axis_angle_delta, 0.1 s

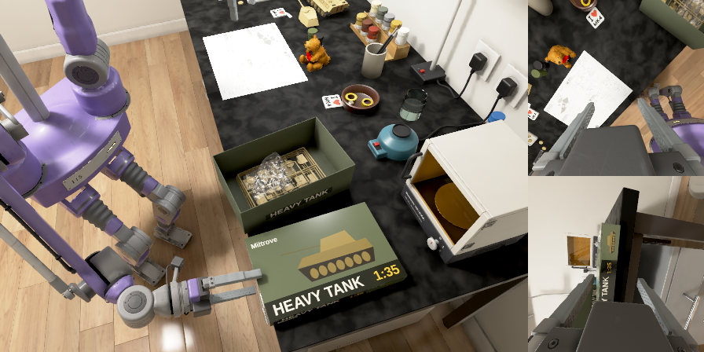R 650 -124 761, 70 68 -21, -15 -15 -98, 79. L 327 427 1040, 0 0 -100, 0 -100 0, 80. Camera 834 -322 1501, -33 50 -80, 87 48 -5

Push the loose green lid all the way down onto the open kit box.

right position: 0.0 -0.1 0.7; rotation: 0.73 -0.68 0.00 5.8
left position: 0.0 0.0 0.0
